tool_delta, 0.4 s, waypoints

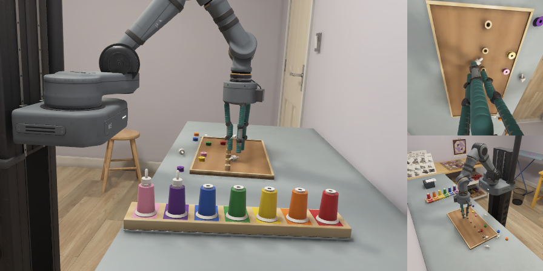R 115 285 1134, 1 100 -1, -76 0 -64, 28. Base. Camera 335, 1 22 98, 100 -5 0

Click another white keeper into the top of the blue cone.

R480508513500499498506 B500501500
